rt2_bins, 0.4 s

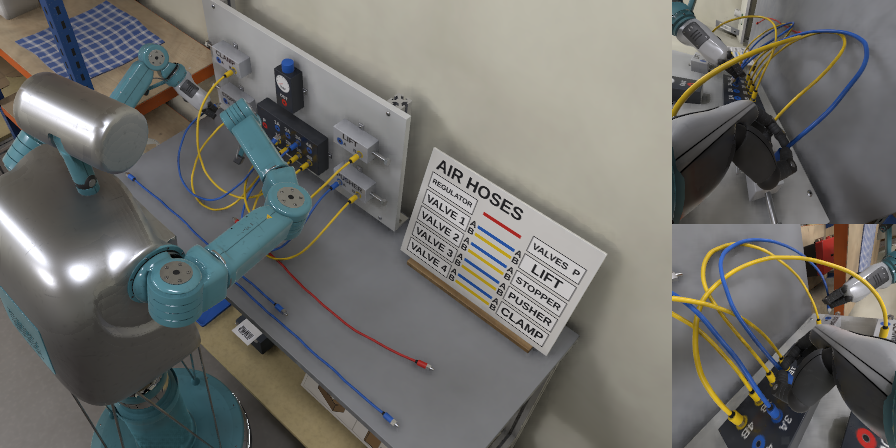R 570 96 154, 58 -32 -75, 7 94 -34, 0, tips 17 37 106, 19 54 108, 6 45 63. L 570 355 118, 45 11 -88, -8 99 9, 0, tips 17 -35 106, 20 -50 108, 7 -45 63. Base. Camera -196 -887 1337, 46 45 -77, 70 -72 0

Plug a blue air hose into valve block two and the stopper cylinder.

0 130 127 125 128 128 128 255 128 128 128 128 128 128 128 128 128 130 129 125 129 131 128 254 128 132 130 128 125 131 128 128 128 128 128 128
